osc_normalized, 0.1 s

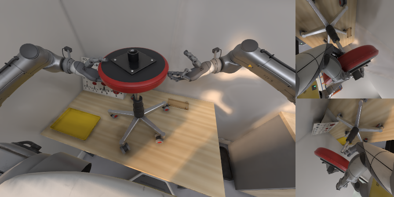R 585 18 1157, -28 87 41, -13 39 -91, 103, tips 9 -9 133, 26 110 136, 7 110 135, -11 43 71. L 495 308 1156, 28 -89 36, -12 33 93, 55, tips 15 -27 132, 26 -99 137, 8 -98 135, -10 -97 131. Base. Head 16 49. Camera 131 24 1423, 63 18 -75, 28 -96 0

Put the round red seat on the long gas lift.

[0.000, 0.000, 0.000, 0.000, 0.000, 0.000, -0.98, 0.000, 0.000, 0.000, 0.000, 0.000, 0.000, 0.000, 0.000, 0.000, 0.000, 0.000, 0.000, 0.000, 0.000, 0.000, 0.000, 0.000, 0.000, 0.23, 0.000, 0.000, 0.000, 0.000, 0.000, 0.000, 0.000, 0.000, 0.000, 0.000, 0.000, 0.000, 0.000, 0.000, 0.000, 0.000, 0.000]
